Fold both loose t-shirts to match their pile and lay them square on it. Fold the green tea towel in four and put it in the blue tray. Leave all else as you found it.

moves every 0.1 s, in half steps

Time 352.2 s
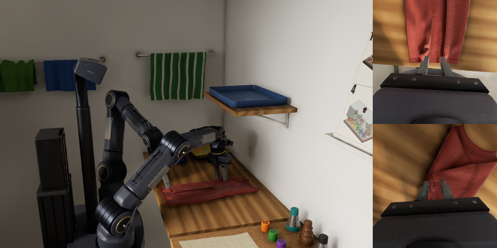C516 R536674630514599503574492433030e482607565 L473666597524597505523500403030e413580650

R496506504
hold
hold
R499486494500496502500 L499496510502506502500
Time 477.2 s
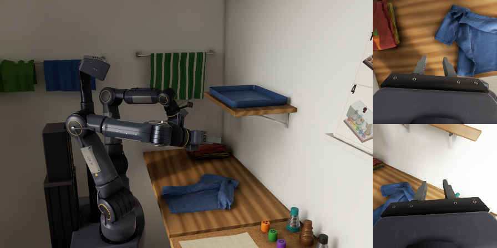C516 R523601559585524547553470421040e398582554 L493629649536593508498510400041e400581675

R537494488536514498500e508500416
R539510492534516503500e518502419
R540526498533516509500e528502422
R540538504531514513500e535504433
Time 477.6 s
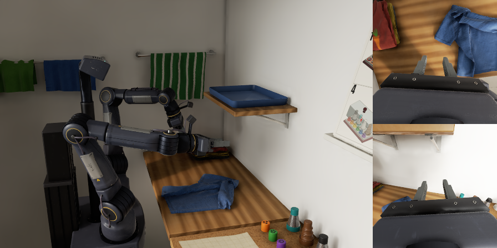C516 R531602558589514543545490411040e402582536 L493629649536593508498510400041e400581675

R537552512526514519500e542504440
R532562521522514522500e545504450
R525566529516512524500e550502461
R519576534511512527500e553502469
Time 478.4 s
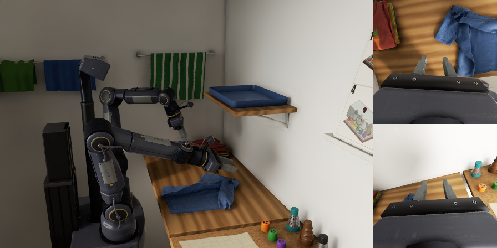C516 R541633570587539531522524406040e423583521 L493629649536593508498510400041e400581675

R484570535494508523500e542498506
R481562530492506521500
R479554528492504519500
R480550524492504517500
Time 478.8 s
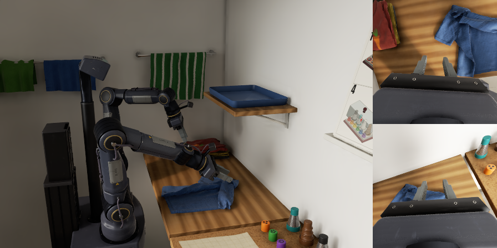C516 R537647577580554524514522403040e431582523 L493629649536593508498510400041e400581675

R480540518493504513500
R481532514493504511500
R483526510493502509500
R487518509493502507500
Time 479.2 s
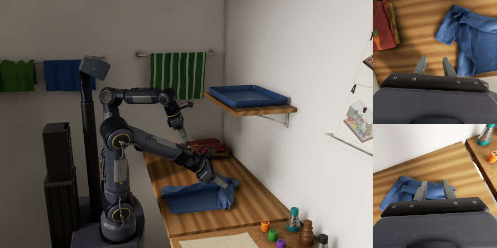C516 R534655580576563518509517402040e436582525 L493629649536593508498510400041e400581675

R491510505
hold
R496500500
hold
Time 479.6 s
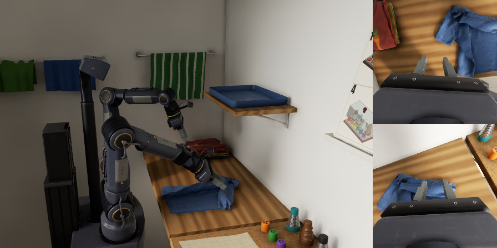C516 R533657581575564517508516402040e437582526 L493629649536593508498510400041e400581675

hold
hold
R500498500500500504500 L508508501498496500500
R500498504499502510500 L520520502496490502497
R501500508499504514500 L532532505495484506500
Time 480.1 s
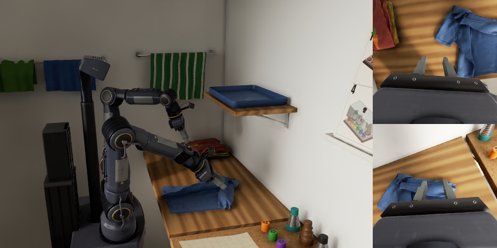C516 R533657581573567516507516402040e438582526 L495631649535593508501508400041e402581674

R501500512498504516497 L542538506493480507500
R499502512498502520497 L548542505491478507500
R499502512500502522500 L548544503491476507500
R501502512500504520500 L546542503491476507500
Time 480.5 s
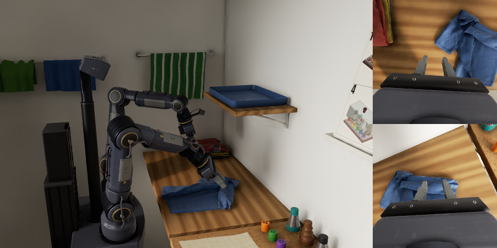C516 R533657584563577514503516401037e442582528 L505641650528596508517503402038e414579667

R499502514498504520500 L544540500491476507500
R498504516498504522500 L544538500491476507500
R499504514500504522500 L542538500491476507497
R499506512498504520500 L538534500491476507500
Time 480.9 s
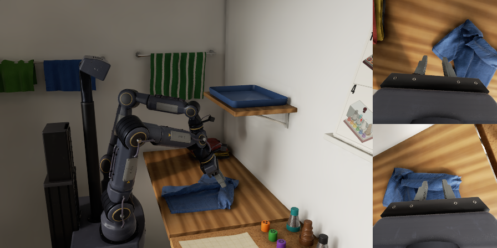C516 R534658587550586511497515401037e448583531 L515649650521598506535498406038e427581661

R499504514498504520500 L536532498491474507500
R498504516498504520500 L537530496493474505500
R499506514498504518500 L533528493495476506500
R499508514498504516500 L533526491495474506500
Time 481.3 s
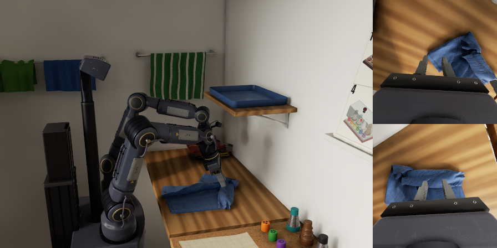C516 R534660589539592509493512401037e455584535 L523656650516599504550496414035e438585657

R499510514498504516500 L533526493495474506500
R499510514496504516500 L531526491495474506500
R498512516496504516497 L529524489495474506500
R498514516498504516500 L529524487497474506500
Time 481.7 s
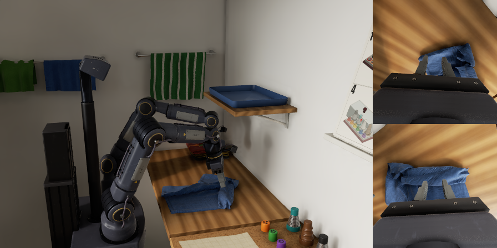C516 R534662593526596505488509401037e462586539 L531662647509600503568496427035e448590652

R497514514498502516500 L528522485497476506500
R499514514496502516500 L526520482495476506500
R498516516496504516500 L526518482495474506500
R497516514499504514500 L524516484497474506500
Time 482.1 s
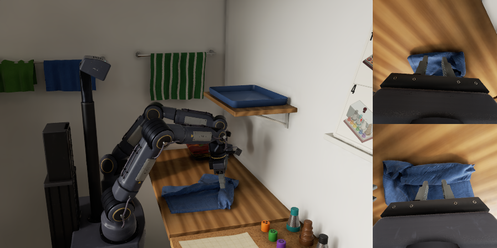C516 R533666596514599503485505401034e469589544 L537667644504600502581498442035e457596648

R497516512499504514500 L520514484497478506500
R497512512499502512500 L516510485498482504500
R499510508497502508500 L509506489498488502500
R498504504 L503502494498492502500
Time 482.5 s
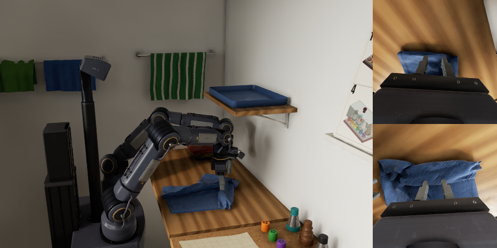C516 R533669598506600501482502402034e473591547 L541670641500600501588500453035e463602646

hold
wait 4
L498498502
hold
L498498502
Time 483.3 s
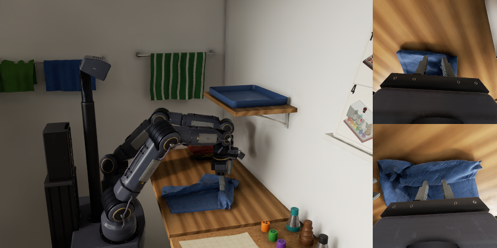C516 R533669599505600501482502402034e473592547 L541670641500600500589500455035e463602646

L498498502
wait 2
R498502500500500502500 L498504500
R498508500 L498510500
R498516500500500502500 L498516500
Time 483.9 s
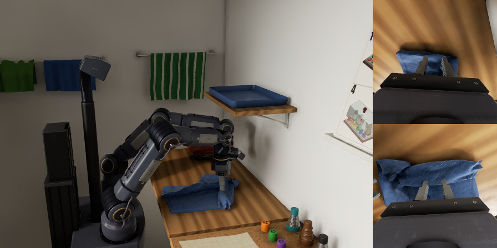C516 R533670599504600501482502402034e474592547 L541671641500600500589500455035e464602646

R496518500500500504500 L498520500
R494520499499500506500 L498522500
R496520500 L498522500
R496516500500500502500 L498516500
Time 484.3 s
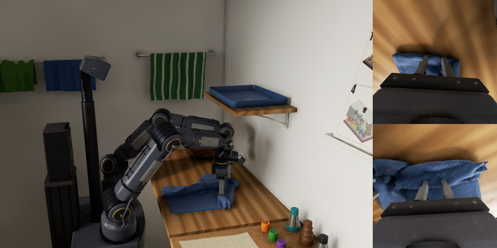C516 R533675598501600500482501402034e476593548 L541676641500600500589500455035e464603646

R496510500500500502500 L498512500
R498504502 L498506502500500498497
L498502502500500500508
L498498500
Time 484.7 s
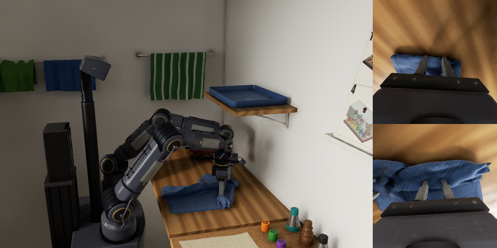C516 R533676599500600500482500402034e477594548 L541678641500600500589500455035e464603646

R498498500
hold
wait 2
R498500500
R498502500 L498502500
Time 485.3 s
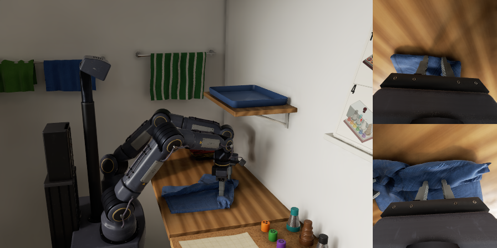C516 R533676598500600500482500402034e477594548 L541678641500600500589500455033e464603646

R498504500 L498504500
R498506500 L498506500
R498506500 L498504502
R498504500 L498504502
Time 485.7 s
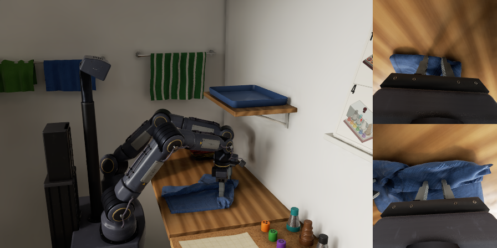C516 R533677598500600500482500402034e477594548 L541678641500600500589500455033e465603646

R498504500 L498506500
R498504502
R498504502500500500492 L498504500500500500494
hold
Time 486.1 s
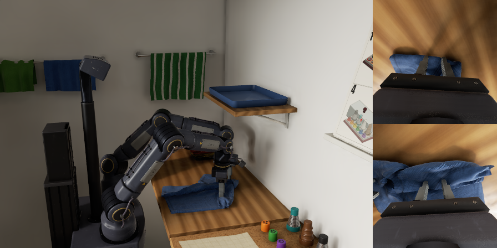C516 R533678599500600500482500402034e477594548 L541679641500600500589500455033e465603646

R498502500
hold
hold
R498504500
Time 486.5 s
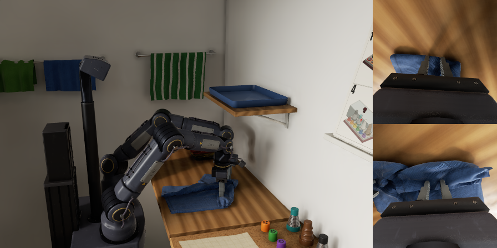C516 R533678598500600500482501402027e477594548 L541679641500600500589500455027e465603646

R498504500500500500497 L498504502500500500495
R498502500500500502497
hold
R498504502
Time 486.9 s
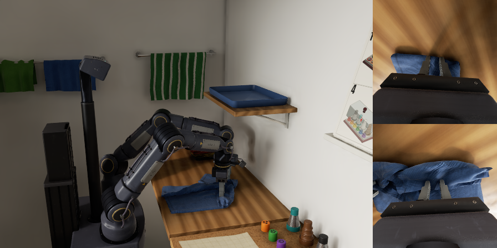C516 R533678598500600501482500402024e477594548 L541679641500600500589500455023e465603646

R498504500498500500493 L498504500500500500495
hold
hold
R498504500500500500504
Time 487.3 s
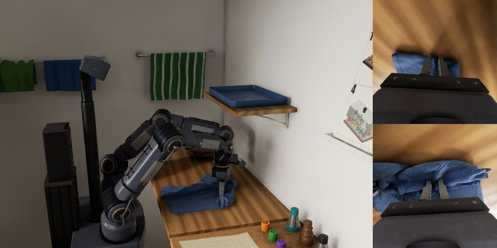C516 R533678599500600500482500402017e477594549 L541679641500600499589500455018e465603646

hold
hold
R498502500500500500494 L498504502502500500495
hold
R498504500
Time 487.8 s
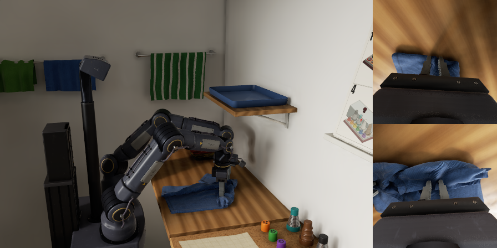C516 R533678599500600500482500402013e477594549 L541679641500600500589500454018e465603646

hold
hold
hold
R498504500500500500496 L498504500500500500496
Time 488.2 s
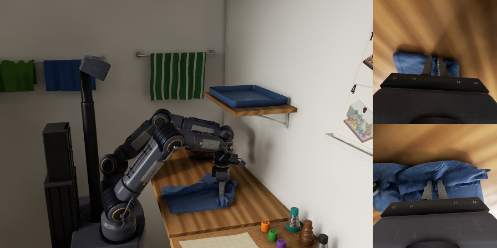C516 R533678599500600500482500402008e477594549 L541679641500600500589500454009e465603646

hold
hold
hold
R498504500500500502497 L496504502500500500497
hold
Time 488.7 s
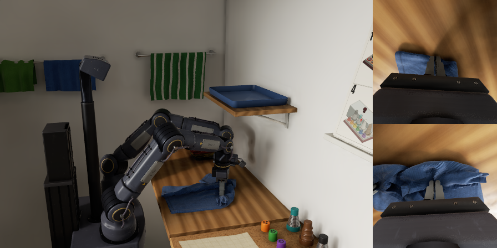C516 R533678599500600500482500402003e477594549 L541678641500600500589500455004e464603646

R498504502500500500504 L498504500500500500503
hold
R498502500500498500497 L498506500500500500497
R498502500500498500497
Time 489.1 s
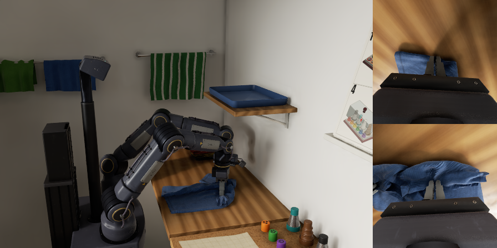C516 R533678599500600500482500402005e477594549 L541679641500600500589500454005e464603646

R498504500 L498504500
hold
hold
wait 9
R498492500 L496496502500502498500
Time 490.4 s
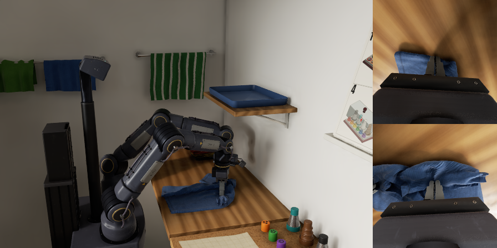C516 R533678599500600500482500402002e477594549 L541679641500600500589500454003e464603646

R498480500500500496500 L496486502503504494500
R500466498501500492500 L496474504503506490500
R503456494501500492500 L495462506503508488500
R509454493503500490500 L495460510503510486500
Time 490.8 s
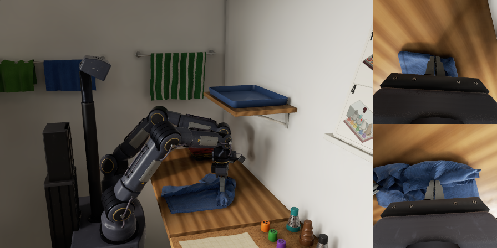C516 R533673598504600501482501402002e474592547 L541675642505600501587496451003e460599646

R513456491503500488500 L499460510505512486500
R523458488501500486500 L501460514505514486500
R534460485501500486500 L502462518505516486500
R544464484504500484500 L506464523508518485500
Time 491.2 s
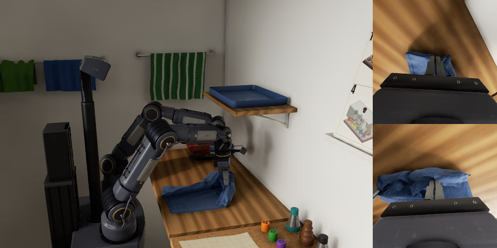C516 R539662595514599503483505402002e471590545 L541665645517598504580489441003e454594648

R548470483504500484500 L508470521508518485500
R548480485503500486500 L510478521505516486500
R547492489503500490500 L512490519505514490500
R549502491501500492500 L516498522505514494500
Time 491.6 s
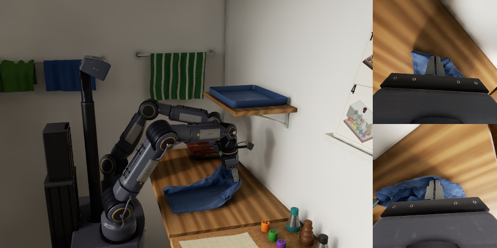C516 R549658592523597506484510402002e472591544 L543661649527596506571485432003e450591651

R551508491 L520500520504516496500
R551512495500498496500 L524502518506516497500
R549514497500498496500 L526506519506514497500
R544516500 L527508515504512498500
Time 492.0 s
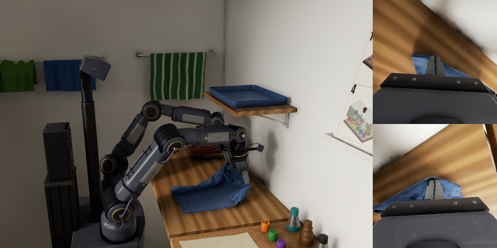C516 R561661591526597506485510402002e479596547 L549662653530595507563486424003e454594653

R540520502500500496500 L525512513502512500500
R536526504 L525522509502510504500
R532528505 L523530508502508504500
R524526504 L518528506502508502500
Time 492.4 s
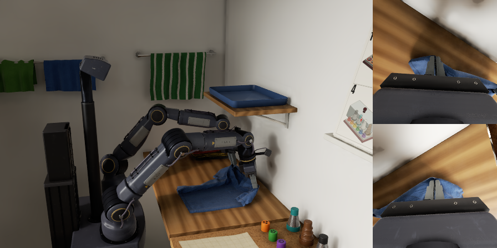C516 R569666592527596506485511402002e485601550 L555666656528596506558488419003e460599654

R514520503 L512522505502506502500
R506510501 L506510503
hold
hold
